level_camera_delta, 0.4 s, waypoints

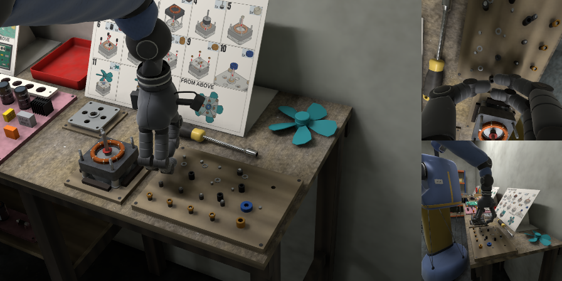R -140 737 886, 0 100 0, -26 -1 -97, 1, tips 0 -14 159, 15 12 161, -15 8 159. Camera 766, -5 62 79, 100 7 0

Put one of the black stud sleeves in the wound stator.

R460441502500500500499t500502498i500496498m500500500
